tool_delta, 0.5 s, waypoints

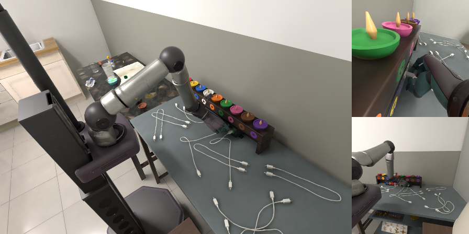R 178 773 751, 51 85 14, 52 -17 -84, 4, tips 15 33 106, 18 61 109, 7 45 63, -10 43 56, -22 42 51. Base. Camera 801, -9 65 75, 99 13 0

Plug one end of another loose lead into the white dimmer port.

R495503485500500500507t501495500i499506500m500499504r500499503l500499502 B500500500
